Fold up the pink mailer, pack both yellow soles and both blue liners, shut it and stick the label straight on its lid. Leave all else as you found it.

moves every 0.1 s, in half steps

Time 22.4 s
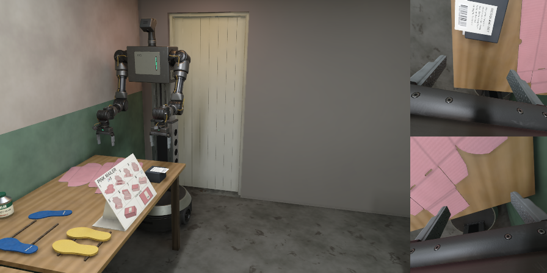C516 R320672777500600500406500534110e331613854 L428654715500600500406500534110e446605791

hold
B500500502
B500500506
B500500513
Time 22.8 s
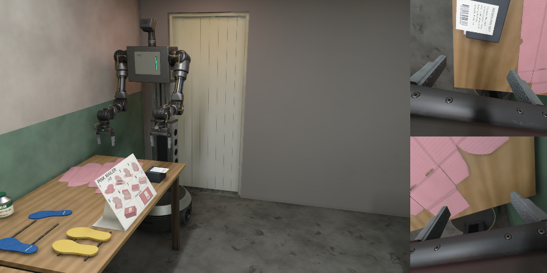C516 R321672776500600500406500533110e331613853 L430654715500600500406500533110e447605791

B500500521
L503500501 B500500528
B500500533
R502500499 L503500501 B500500538
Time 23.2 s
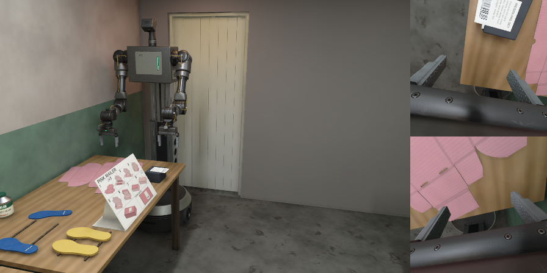C516 R330672769500600500403500525110e332613848 L443654718500600500403500525110e453605795

B500500545
B500500551
R503498501 L503500501 B500500557
B500500562
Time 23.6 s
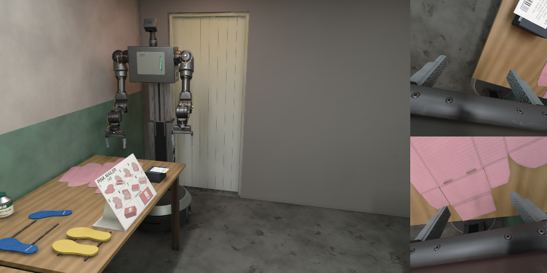C516 R344672761500600500401500512110e336613838 L463654725500600500401500512110e463605803

B500500565
R500500500 B500500569
B500500574
R500500500 B500500578
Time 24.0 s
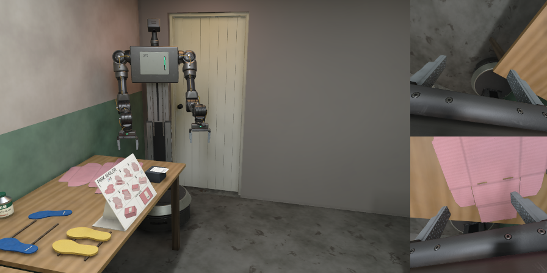C516 R370672751500600500401500489110e344613826 L494654743500600500401500489110e476605817

L501500502 B500500582
B500500583
B500500584
R500500500 B500500587
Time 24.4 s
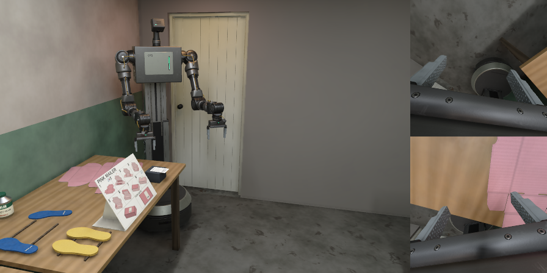C516 R397672747500600500405500468110e357613813 L520655767500600500405500468110e486605837

B500500587
B500500589
B500500588
B500500588
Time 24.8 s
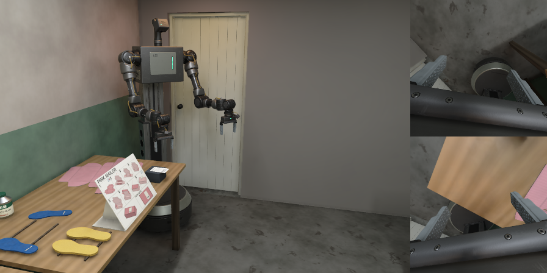C516 R433672751500600500418500442110e373613804 L545655805500600500418500442110e492605859

B500500587
B500500584
B500500584
B500500581
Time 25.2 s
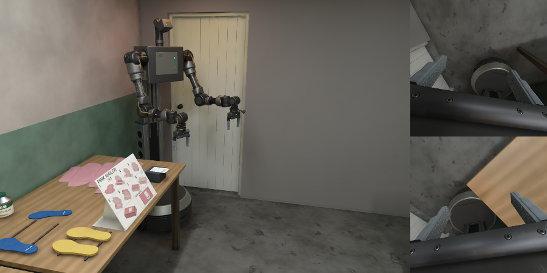C516 R461672762500600500435500424110e391613799 L556654842500600500435500424110e492605883

B500500577
B500500574
B500500569
B500500565
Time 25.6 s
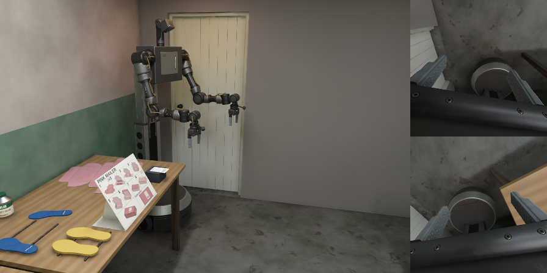C516 R483672778500600500453500412110e406613799 L559655876500600500453500412110e488605902

B500500561
B500500554
B500500550
R499500498 L501500497 B500500545
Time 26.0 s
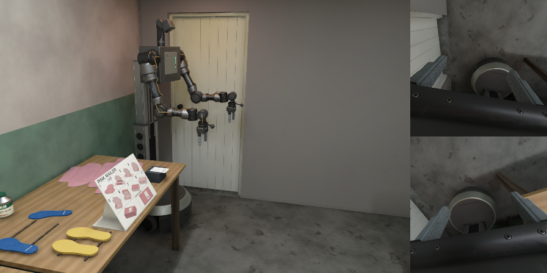C516 R496672792500600500467500406110e418613801 L556655901500600500467500406110e481605916

B500500538
B500500532
R499500498 L499498498 B500500525
B500500519
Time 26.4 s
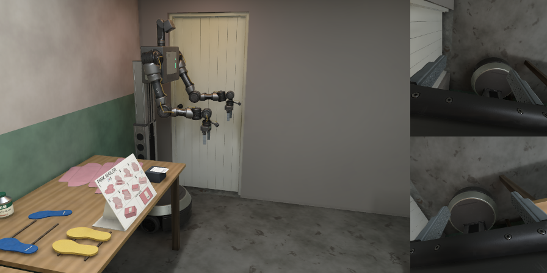C516 R503672800500600500475500403110e425613803 L553654914500600500476500403110e477605924

B500500513
R497500499 L501500497
B504500501
R499500498 B514500499
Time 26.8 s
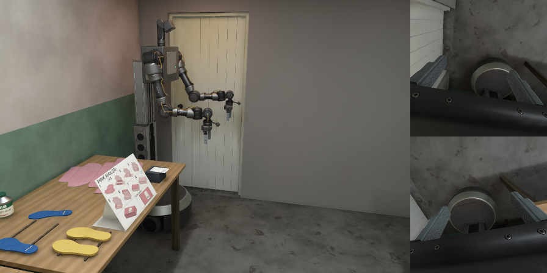C516 R504671802500600500477500403110e427613803 L553654916500600500477500403110e476605925

B526500500
B537500500
B548500500
B556500499
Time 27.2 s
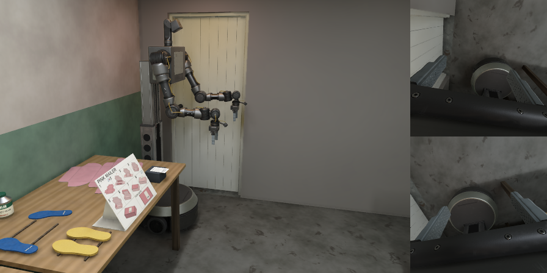C516 R518671799500600500477500403110e441613800 L566654913500600500477500403110e490605922

B563500499
B566500499
B567500500
R500500500 B567500500
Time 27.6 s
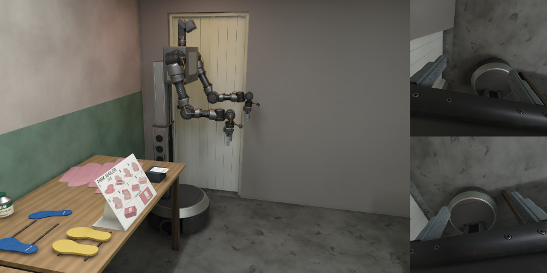C516 R548672791500600500477500403110e467613794 L597654906500600500477500403110e516605916

B565500500
B559500500
B552500500
B544500499
